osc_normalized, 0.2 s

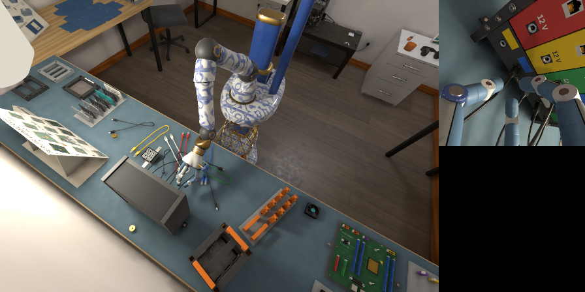R 692 -26 92, 85 -7 -53, 19 -89 42, 25, tips 0 -21 146, 17 10 146, -18 10 147. Base. Camera 937 221 953, -49 -18 -85, -45 89 7

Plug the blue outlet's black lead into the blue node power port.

[-0.211, 0.083, 0.157, 0.003, 0.030, 0.133, 0.63, 0.000, 0.000, 0.000, 0.000, 0.000, 0.000, 0.000, 0.000, 0.000, 0.000, 0.000, 0.000]
